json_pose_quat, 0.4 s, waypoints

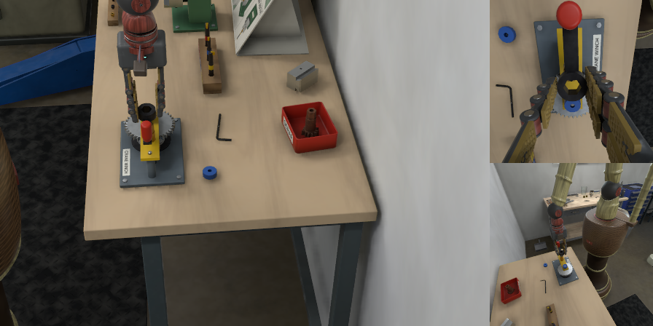R 489 -10 157, 1 6 -100, -94 35 1, 36. Camera 69 -1293 1181, 34 67 -66, 90 -44 1
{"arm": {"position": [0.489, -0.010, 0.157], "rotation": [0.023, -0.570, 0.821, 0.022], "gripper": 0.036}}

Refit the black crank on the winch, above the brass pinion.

{"arm": {"position": [0.489, -0.014, 0.146], "rotation": [0.034, -0.570, 0.821, 0.029], "gripper": 0.026}}
